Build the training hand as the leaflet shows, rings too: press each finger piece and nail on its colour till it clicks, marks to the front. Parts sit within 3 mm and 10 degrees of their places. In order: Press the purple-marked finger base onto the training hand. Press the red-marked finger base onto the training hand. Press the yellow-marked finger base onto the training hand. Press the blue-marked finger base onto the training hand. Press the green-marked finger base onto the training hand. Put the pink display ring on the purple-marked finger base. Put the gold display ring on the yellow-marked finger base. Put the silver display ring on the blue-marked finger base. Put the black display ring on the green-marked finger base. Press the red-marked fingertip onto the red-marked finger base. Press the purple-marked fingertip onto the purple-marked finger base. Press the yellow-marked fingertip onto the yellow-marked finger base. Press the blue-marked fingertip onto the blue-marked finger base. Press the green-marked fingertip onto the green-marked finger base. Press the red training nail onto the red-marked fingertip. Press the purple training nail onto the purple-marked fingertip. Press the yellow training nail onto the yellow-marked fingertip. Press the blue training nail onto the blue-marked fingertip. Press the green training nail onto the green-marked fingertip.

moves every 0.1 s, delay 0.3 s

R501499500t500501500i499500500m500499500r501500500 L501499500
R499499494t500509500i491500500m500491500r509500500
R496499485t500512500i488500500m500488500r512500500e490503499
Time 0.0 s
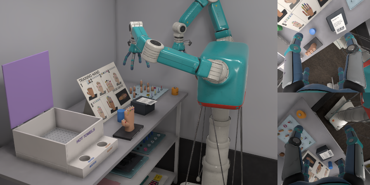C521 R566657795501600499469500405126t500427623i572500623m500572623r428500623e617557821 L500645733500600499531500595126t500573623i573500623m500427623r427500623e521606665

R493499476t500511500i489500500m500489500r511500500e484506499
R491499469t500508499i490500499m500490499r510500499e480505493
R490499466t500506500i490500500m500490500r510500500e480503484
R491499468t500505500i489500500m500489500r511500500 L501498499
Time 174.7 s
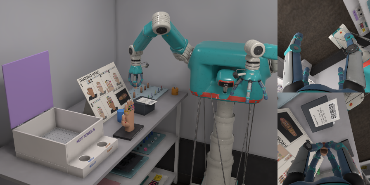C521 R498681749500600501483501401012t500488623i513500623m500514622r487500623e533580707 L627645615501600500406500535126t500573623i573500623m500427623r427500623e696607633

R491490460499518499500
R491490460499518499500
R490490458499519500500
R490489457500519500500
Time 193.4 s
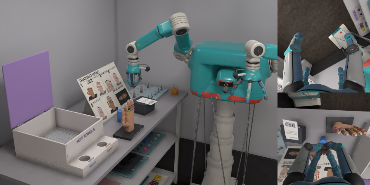C521 R496670716500600501406501465009t500489623i512500623m500511623r489500622e556580696 L627645615501600500406500535126t500573623i573500623m500427623r427500623e696607633

R499517497m502476484e497517491
R500510501m502476484e498511494
Rm502476484
Rm502476484
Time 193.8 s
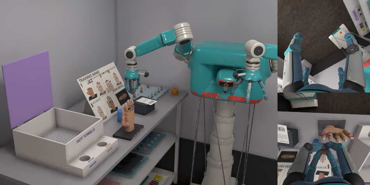C521 R494675704500600501406501465009t500489623i512500623m500511623r489500622e559591688 L627645615501600501406500535126t500573623i573500623m500427623r427500623e696607633

Rm502476484
Rm502476484
Rm502476484
Rm502476484
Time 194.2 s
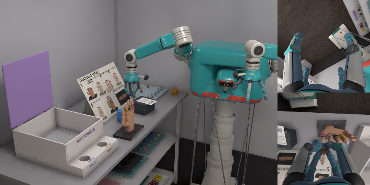C521 R494677704500600501406500465009t500489623i512500623m500511623r489500622e558594687 L627645615501600500406500535126t500573623i573500623m500427623r427500623e696606633

Rm502476484
Rm502476484
R501499501499499500500t501516490i476499484m502476484
R501501501499496500500t501516490m502476484
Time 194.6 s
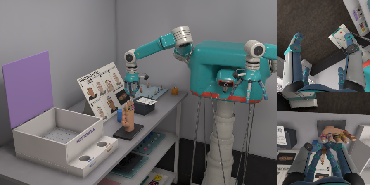C521 R494677704500600501406500465009t500489623i512500623m500511623r489500622e558593687 L627645615501600500406500535126t500573623i573500623m500427623r427500623e696606633

R501502501499495500500t501516490i476499484m502476484
R500502501499494500500t501516490i476499484m502476484
R500501501499494500500t501516490i476499484m502476484
R501502502498494500500t501516490i476499484m502476484
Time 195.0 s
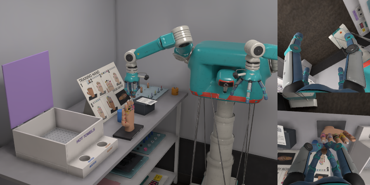C521 R494678704500600500407500463009t500489622i512500623m500511623r489500622e558593687 L627645615501600500406500535126t500573623i573500623m500427623r427500623e696606633

R501502502498494500500t501516490i476499484m502476484
R501502501499494500500t501516490i476499484m502476484
R501502501499496500500t501516490i476499484m503476485r521499487
R500503501t501516490i476499484m503476485r521499487e500505497
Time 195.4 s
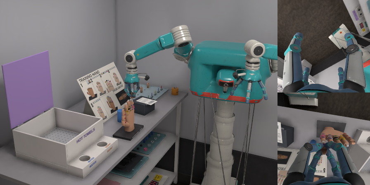C521 R494679704500600498411499455009t500489622i512500623m500511623r489500622e557593687 L627645615501600501406500535126t500573623i573500623m500427623r427500623e696606633

R500504501t501516490i476499484m503476485r521499487e501511494
R500504501t501516490i476499484m503476484e502511494
R501504501t501516490i476499484m503476484r521499486e500508496
R501504501t501516490i476499484m503476484r521499486
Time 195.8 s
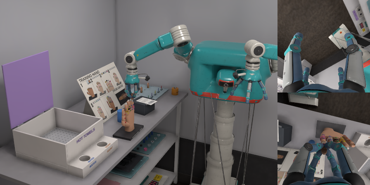C521 R494681704500600497414499450009t500489622i512500623m500511623r489500622e556593687 L627645615501600500406500535126t500573623i573500623m500427623r427500623e696606633

R500504501t501516490i476499484m503476484
R500505501t501516490i476499484m503476484
R501504500t501516490i476499484m503476484
R501503500t501516490i476499484m503476484r521499487
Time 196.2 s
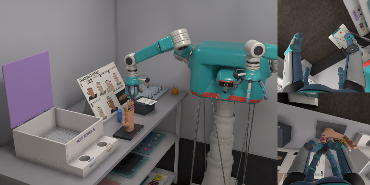C521 R494683704500600497414499450009t500489622i512500623m500511623r489500622e556597685 L627645615501600500406500535126t500573623i573500623m500427623r427500623e696606633

R501504501t501516490i476499484m503476484r521499487
R501505501t501516490i476499484m503476484r521499487e501508496
R501506501t501516490i476499484m503476484r521499487e501511495
R501508500t501516491i476499485m503476485r521499487e501513494
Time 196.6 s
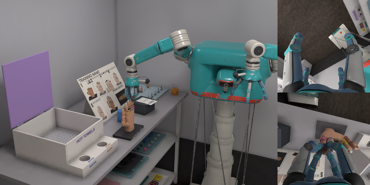C521 R494685704500600497414498450009t500489622i512500623m500511623r489500622e556598685 L627645615501600500406500535126t500573623i573500623m500427623r427500623e696606633

R500509501t501516491i476499485m503476485r521499487e500512495
R501509501i477500485m500476484r522500486
R499500500500500500500
R500499500
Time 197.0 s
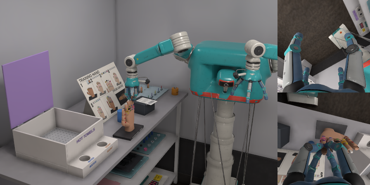C521 R494685704500600496414498450008t500489622i512500622m500511623r489500622e556601684 L628645615500600500406500535126t500573623i573500623m500427623r427500623e696606633

hold
hold
R500501501
hold
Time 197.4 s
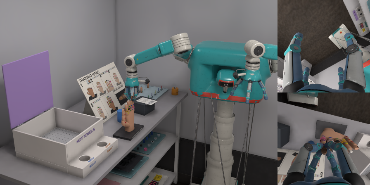C521 R494685704500600496414498450009t500489623i512500622m500511623r490500622e557601683 L627645615501600500406500535126t500573623i573500623m500427623r427500623e696607633

hold
R501499501
R501495501
R501494501
R501495501500500500500
hold
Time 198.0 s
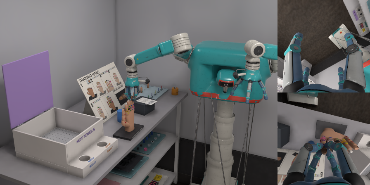C521 R494685704500600496414498449009t500489623i512500623m500511623r489500622e557601683 L627645615501600500406500535126t500573623i573500623m500427623r427500623e696607633

hold
R501498501
hold
hold
hold
R501498501
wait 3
Rt500515491i479500487m500478486r520500487
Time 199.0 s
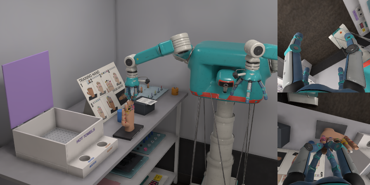C521 R494685704500600497414498450009t500489623i512500623m500511623r489500622e557601683 L627645615501600500406500535126t500573623i573500623m500427623r427500623e696606633

Rt500507497i490500495m500489495r510500495
Rt500499500i501500500m500501500r499500500
Rt500498500i502500500m500502500r498500500
Rt500497500i503500500m500503500r497500500
Rt500497499i503500499m500503499r497500499
R500499501
Rt500498500i501500500r498500500
hold
R500493501r499500501
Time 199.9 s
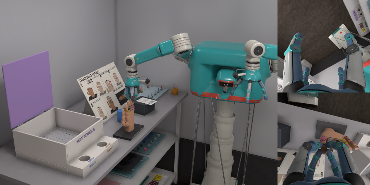C521 R494685704500600497414498450016t500485623i515500623m500515623r486500622e557601683 L627645615501600500406500535126t500573623i573500623m500427623r427500623e696607633

R501484501t500499500e503488505
R501474501e503474512
R501467501i501500500r499500500e504469515
R501460504e507467517
R502454508501500500500e510471517
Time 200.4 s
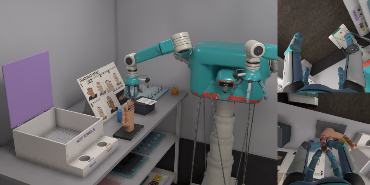C521 R494682704500600497414498449019t500484623i516500623m500516623r484500623e558599684 L627645615501600501406500535126t500573623i573500623m500427623r427500623e696607633

R503454518
R506460530e508483512
R509475541
R510491548
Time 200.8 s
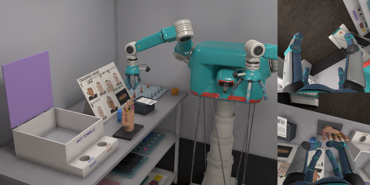C521 R495665706500600497414498450020t500483623i517500623m500516623r483500623e561585692 L627645615501600500406500535126t500573623i573500623m500427623r427500623e696606633

R510503551e488486514
R510511551501500500500e482487516
R510516550e477488517
R510517550e472489519
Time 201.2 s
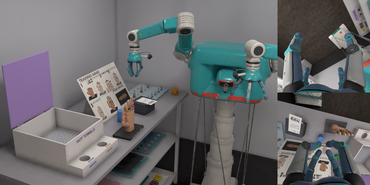C521 R498654722500600497414498450020t500483623i517500623m500516623r483500623e562578697 L627645615501600501406500535126t500573623i573500623m500427623r427500623e696606633

R510517550e469489523
R510517550e466489528
R510517549e465490533
R510517550501501501500e464492539
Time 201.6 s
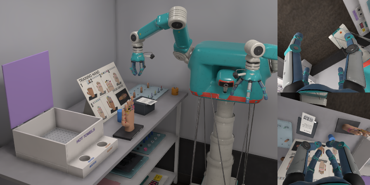C521 R502661744500600497414499449020t500483623i517500623m500516623r483500623e552572705 L627645615501600501406500535126t500573623i573500623m500427623r427500623e696607633

R510517550e465494543
R510517549e467497548
R510517549501500500500e470500551
R510517550e472504553
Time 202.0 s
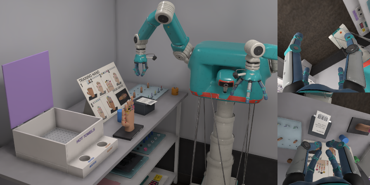C521 R507669766500600497413499450020t500483623i517500623m500516623r483500623e536567720 L627645615501600501406500535126t500573623i573500623m500427623r427500623e696607633

R510517550
R510518550501500500500e473517544
R510518549e471525537
R510517549e474529537
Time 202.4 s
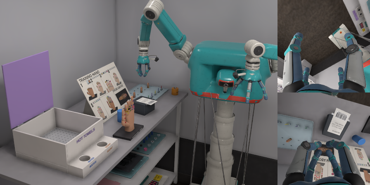C521 R511676787500600498413499450020t500483623i517500623m500516623r483500623e522567743 L627645615501600501406500535126t500573623i573500623m500427623r427500623e696606633

R510517550e475533535
R511517549501500500500e477537534
R510517549
R510518549
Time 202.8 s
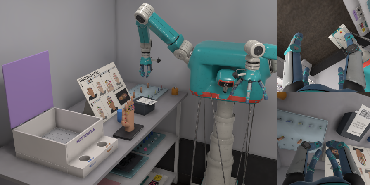C521 R516685808500600498413500450020t500483623i517500623m500516623r483500623e510577761 L627645615501600501406500535126t500573623i573500623m500427623r427500623e696607633

R510518549501501501500
R509517549
R507518549
R505518549
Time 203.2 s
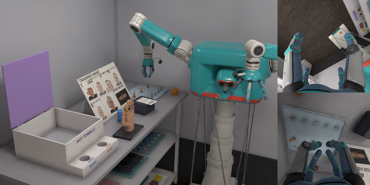C521 R520693830501600499413500450020t500483623i517500623m500516623r483500623e502594777 L627645615501600501406500535126t500573623i573500623m500427623r427500623e696606633

R503517548
R499516545
R496515538
R495514530
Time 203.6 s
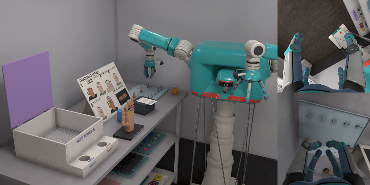C521 R523701852500600499413500451020t500483623i517500623m500516623r483500623e501613792 L627645615501600501406500535126t500573623i573500623m500427623r427500623e696607633

R496513519
R498512509
R499507502
R500502500
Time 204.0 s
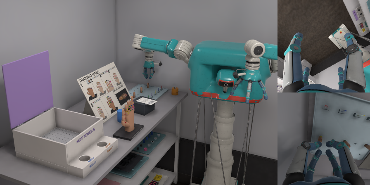C521 R522708869500600499413500451020t500483623i517500623m500516623r483500623e506628803 L627645615501600500406500535126t500573623i573500623m500427623r427500623e696607633

hold
hold
hold
R500508500500499500500t500496500i503500500m500504500r496500500
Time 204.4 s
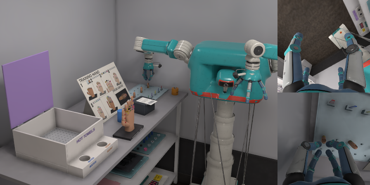C521 R522711871500600500413500451020t500483623i517500623m500516623r483500623e507631805 L627645615501600500406500535126t500573623i573500623m500427623r427500623e696606633

R501516500
R501520500500499500500r497500500
R500520500
R500517500
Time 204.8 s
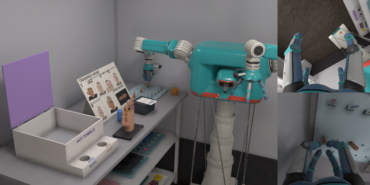C521 R522714871500600500413500450023t500482623i518500623m500518623r482500623e507632805 L627645615501600500406500535126t500573623i573500623m500427623r427500623e696606633

R500512500
R500506500
hold
hold
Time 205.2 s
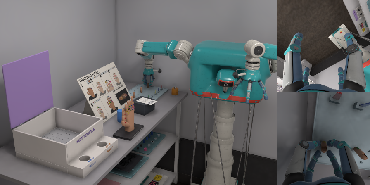C521 R522722871500600500414500449027t500479623i520500623m500520623r480500623e509637806 L627645615501600500406500535126t500573623i573500623m500427623r427500623e696607633

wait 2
Rt500504500i495500500m500496500r504500500
hold
Rt500504500m500495500r504500500
Rt500504500i495500500m500495500r505500500
Rt500504500i495500500m500495500r505500500
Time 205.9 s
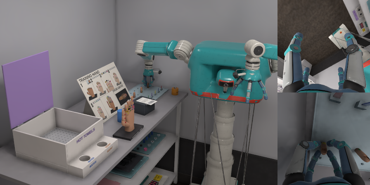C521 R522723871500600500414500449025t500481623i518500623m500519623r481500623e509638806 L627645615501600500406500535126t500573623i573500623m500427623r427500623e696606633

Rt500504500i495500500m500495500r505500500
Rt500504500i495500500m500495500r505500500
Rt500501500i497500499m500498499r502500499
Rt500506496i488500493m500489494r511500494
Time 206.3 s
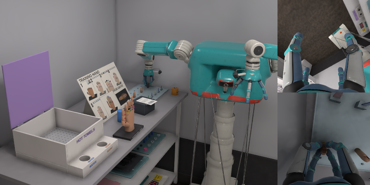C521 R522723871500600500414500449015t500486623i514500624m500514623r486500623e509638806 L627645615501600500406500535126t500573623i573500623m500427623r427500623e696606633

Rt500513492i480500486m500480487r520500487
Rt500516490i475500483m500476484r524500484
Rm500477485
R500495500i477500485
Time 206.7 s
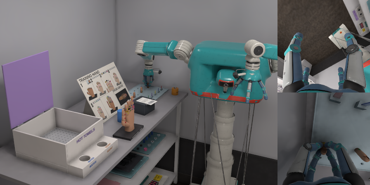C521 R522723871500600500414500449012t500487623i512500623m500512623r487500623e509638806 L627645615501600500406500535126t500573623i573500623m500427623r427500623e696607633

R500488501
R500479499
R500472495
R498469485
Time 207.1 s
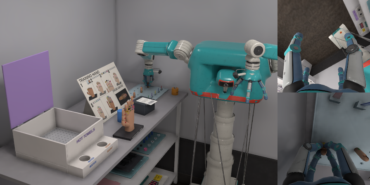C521 R522722871500600500414500449010t500488622i511500623m500512622r488500623e509637806 L627645615501600500406500535126t500573623i573500623m500427623r427500623e696607633

R494472470
R491478458
R491482452
R491485450
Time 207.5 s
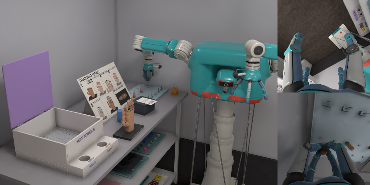C521 R521712868500600500414500450010t500488622i511500623m500512622r488500623e506629803 L627645615501600500406500535126t500573623i573500623m500427623r427500623e696606633

R490486449
R490486449
R490485449e503462467
R490486449e503469464
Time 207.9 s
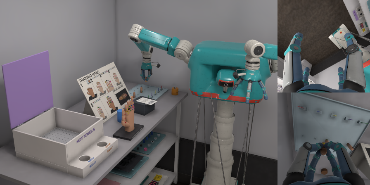C521 R517703845500600500414500449010t500488622i511500623m500512622r488500623e500610789 L627645615501600500406500535126t500573623i573500623m500427623r427500623e696606633

R491486449e507470465
R490486449
R490486449
R491486450
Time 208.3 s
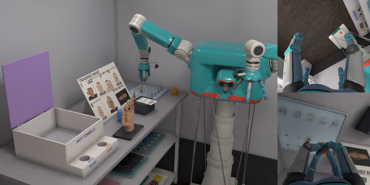C521 R512698822500600501414500449010t500488622i511500623m500512622r488500623e501593775 L627645615501600500406500535126t500573623i573500623m500427623r427500623e696606633

R491486450
R490486449
R490486449
R491485449
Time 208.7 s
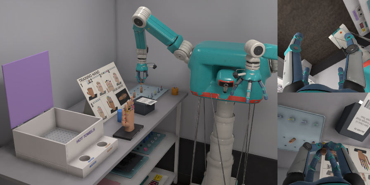C521 R509693802500600500414500449010t500488622i511500623m500512622r488500623e507580759 L627645615501600500406500535126t500573623i573500623m500427623r427500623e696607633

R490485449
R491486449e526495454
R491486449e529498455
R491486449499500499500e531502455
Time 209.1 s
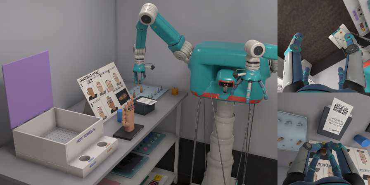C521 R504686776499600501414500449010t500488622i511500623m500512622r488500623e516573740 L627645615501600500406500535126t500573623i573500623m500427623r427500623e696607633

R490486449e533505458
R491486449e534507462
R491486449500500500500e533508466
R491486450
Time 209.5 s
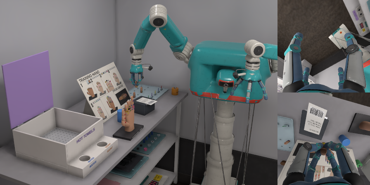C521 R500681754500600501414500449010t500488622i511500623m500512622r488500623e529572719 L627645615501600500406500535126t500573623i573500623m500427623r427500623e696607633

R491486450
R491486450
R490485449e521511484
R490485449e516510488
